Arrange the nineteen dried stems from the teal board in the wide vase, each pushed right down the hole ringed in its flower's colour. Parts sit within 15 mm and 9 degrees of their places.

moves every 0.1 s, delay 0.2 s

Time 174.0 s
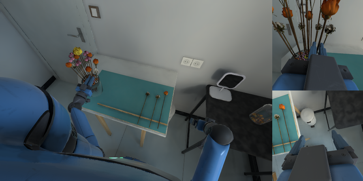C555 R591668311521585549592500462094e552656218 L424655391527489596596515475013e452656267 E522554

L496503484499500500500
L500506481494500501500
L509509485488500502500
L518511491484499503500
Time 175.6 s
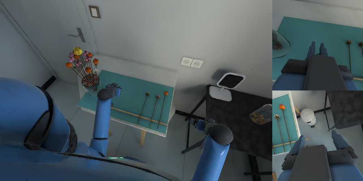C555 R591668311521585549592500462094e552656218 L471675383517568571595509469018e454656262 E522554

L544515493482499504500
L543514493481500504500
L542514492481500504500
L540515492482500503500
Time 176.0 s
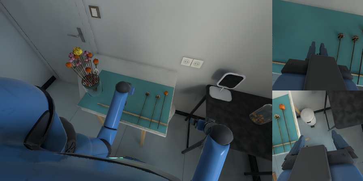C555 R591668311521585549592500462094e552656218 L491682380511586550595506468018e458655276 E522554

L538515492482500503500
L535515493481499504500
L532515493482499504500
L525515494484500503500
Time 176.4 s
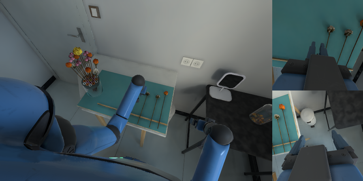C555 R591668311521585549592500462094e552656218 L509689376505597524595503468018e468650291 E522554

L516515496486500502500
L508514497491499501500
L502514498
L500510499499500500500
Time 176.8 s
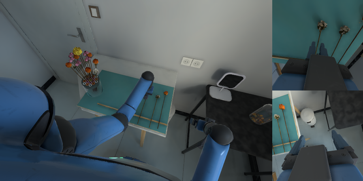C555 R591668311521585549592500462094e552656217 L518696374500600501595500468018e477643304 E522554

hold
hold
L500501500
L500508500501501500500
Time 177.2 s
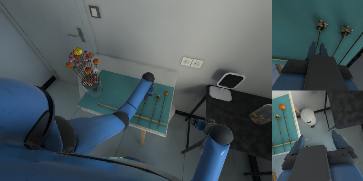C555 R591668311521585549592500462094e552656218 L519699374500600499595500469018e479642305 E522554

L500515500
L501516500501501499500
L501514500
L500508500
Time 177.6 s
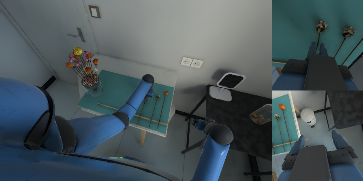C555 R591668311521585549592500462094e552656218 L519704374500600500595500468018e478642305 E522554

L500502500
hold
L500500500500500500482
hold
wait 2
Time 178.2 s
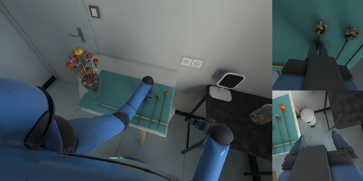C555 R591668311521585549592500462094e552656218 L519707374500600500594500467018e478642305 E522554

hold
hold
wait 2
L499489500501500500500
L497478499503500499500
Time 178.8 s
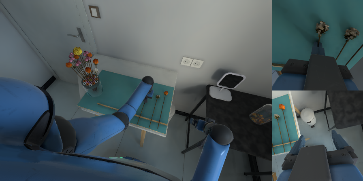C555 R591668311521585549592500462094e552656218 L519707374500600500594500467004e478642305 E522554

L489469498507499497500
L478464496512499496500
L469462495515499495500
L463464494515498495500
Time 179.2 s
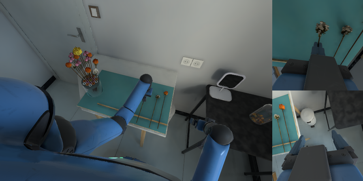C555 R591668311520585549592500462094e551656217 L515696373504600509595499468004e475645300 E522554

L459466494516498495500
L459467495516498494500
L458467496516498494500
L457468497517498495500
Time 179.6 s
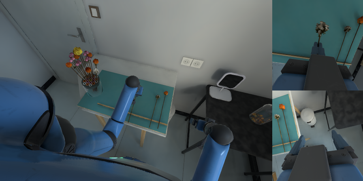C555 R591668311520585549592500462094e552656218 L499680371512594532595499470004e464653285 E522554

L456468498517499495500
L455468499517498494500
L455468499517498494500
L456468500517498495500
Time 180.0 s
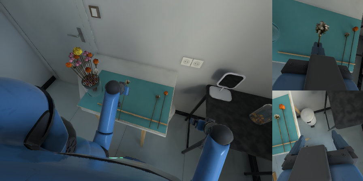C555 R591668311520585549592500462094e552656218 L480666370519581555596497471004e456656270 E522554

L455469501517498495500
L454469501517498494500
L454468502517498494500
L454468504517498494500
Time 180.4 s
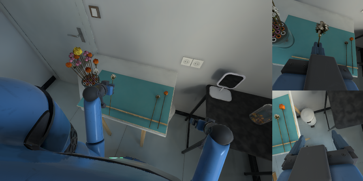C555 R591668311520585549592500462094e552656218 L460651370524563574596496472004e455656259 E522554

L454469505517498494500
L454470505516498494500
L454470506516498494500
L453470507517498494500
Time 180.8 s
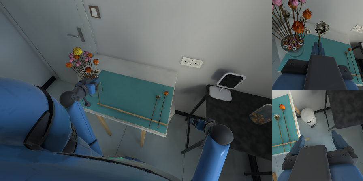C555 R591668311520585549592500462094e552656218 L439637371527539588596493473004e456656259 E522554

L453472509517498494500
L453473510517498494500
L453475513517498494500
L453479515517497494500
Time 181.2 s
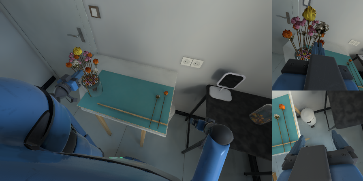C555 R591668311520585549592500462094e552656218 L419624375528513595596491473004e451656267 E522554

L460487518515497495500
L471496519512498496500
L485504514507499497500
L496508508
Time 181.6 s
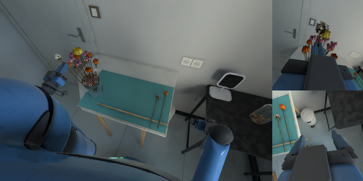C555 R591668311521585549592500462094e552656218 L400617382525487596596489474004e441654275 E522554

L501505504501500500500
hold
hold
hold
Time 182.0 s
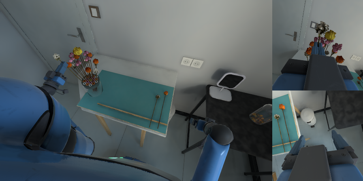C555 R591668311521585549592500462094e552656218 L397619386524482595596489474004e439653278 E522554

L501506501
L503511502499500499500
L503512502
L503513502
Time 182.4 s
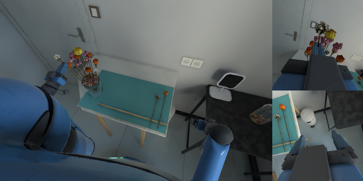C555 R591668311521585549592500462094e552656218 L398621386524482595596488474004e439654277 E522554

L503519503
L504526503
L505533504
L506537505
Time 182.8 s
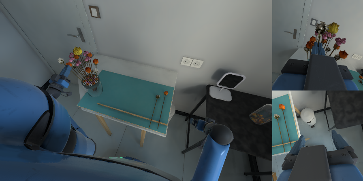C555 R591668311521585549592500462094e552656218 L399628387524483596596488474004e441654276 E522554

L506538505
L506537505
L505532505
L504525504
